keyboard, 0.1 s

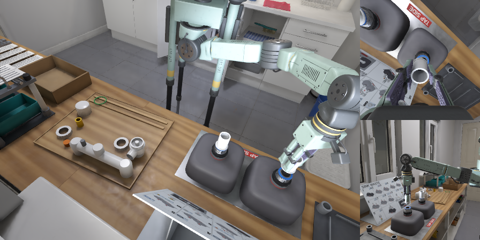R 360 460 306, -1 100 0, 99 1 15, 33. Base. Camera 659, 5 72 69, 100 -7 0

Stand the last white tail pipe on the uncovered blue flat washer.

> d1 w1 x6
